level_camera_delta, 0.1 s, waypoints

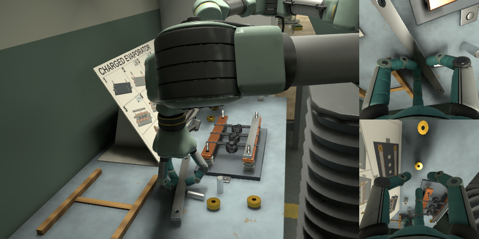R 75 324 993, 0 100 0, 81 0 -59, 40, tips 0 -28 147, 25 14 147, -24 14 147. L -36 425 614, 0 100 0, 100 0 -9, 13, tips 0 23 133, 9 -8 130, -4 -7 132. Base. Camera 1289, -3 39 92, 100 8 0

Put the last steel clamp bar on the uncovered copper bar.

R500500500500499500500t500501500i500500500m501500500 L495480495500501500487t500481488i487511487m513518483 B500500500
